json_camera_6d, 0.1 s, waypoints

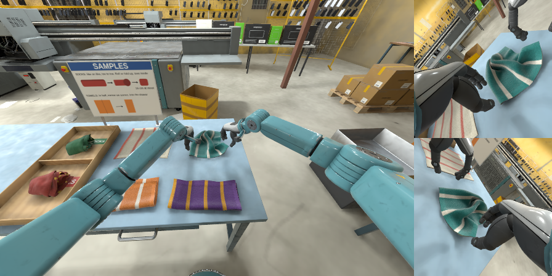R 104 16 690, -4 70 71, -55 -61 57, 40, tips 15 20 124, 21 75 125, 4 74 125. L -86 28 677, 1 68 73, -12 73 -68, 40, tips 15 -19 124, 21 -74 126, 4 -74 125. Base. Head 0 42. Camera 1383, 0 -74 -67
{"right": {"position": [0.104, 0.016, 0.690], "rotation": [-0.834, 0.369, -0.409, -0.550, -0.610, 0.570], "gripper": 0.040, "thumb": [0.015, 0.020, 0.124], "index": [0.021, 0.075, 0.125], "middle": [0.004, 0.074, 0.125]}, "left": {"position": [-0.086, 0.028, 0.677], "rotation": [0.993, 0.082, -0.087, -0.119, 0.726, -0.677], "gripper": 0.040, "thumb": [0.015, -0.019, 0.124], "index": [0.021, -0.074, 0.126], "middle": [0.004, -0.074, 0.125]}, "base": [0.000, 0.000, 0.000], "head": [-0.001, 0.735]}

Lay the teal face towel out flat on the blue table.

{"right": {"position": [0.091, 0.029, 0.708], "rotation": [-0.835, 0.370, -0.406, -0.548, -0.612, 0.570], "gripper": 0.039, "thumb": [0.015, 0.020, 0.124], "index": [0.021, 0.075, 0.125], "middle": [0.004, 0.075, 0.126]}, "left": {"position": [-0.074, 0.043, 0.699], "rotation": [0.993, 0.081, -0.087, -0.119, 0.728, -0.675], "gripper": 0.040, "thumb": [0.015, -0.019, 0.124], "index": [0.021, -0.075, 0.125], "middle": [0.004, -0.075, 0.125]}, "base": [0.000, 0.000, 0.000], "head": [0.016, 0.718]}
